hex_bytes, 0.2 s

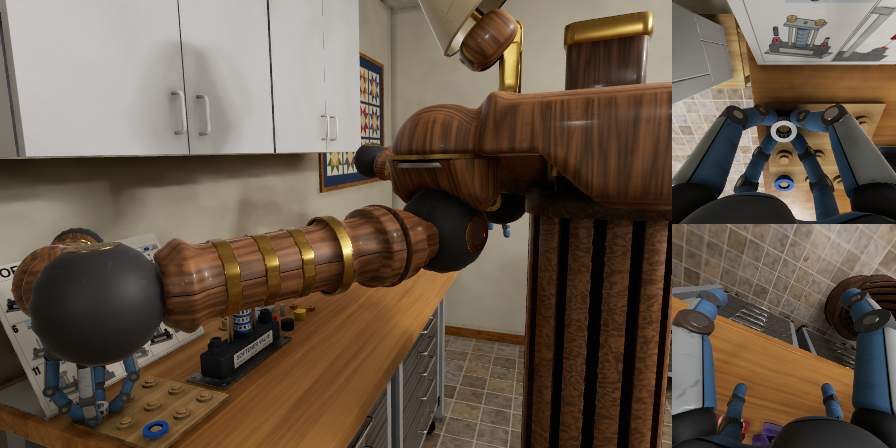R 491 277 1561, 0 100 0, -70 0 -72, 195, tips 0 -110 179, 109 0 179, 0 109 179, -109 0 179. L -439 432 736, 0 100 0, -35 0 94, 33, tips 0 26 179, 26 0 179, 0 -27 179, -27 1 179. Base. Camera 1411, 0 15 99, 100 3 0

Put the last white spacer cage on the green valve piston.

8008008008008008000008008008008008008008008008008008008007FB8057F4800800800E8F8007DE7E97D08007E78008317E78317FB7E7800800800
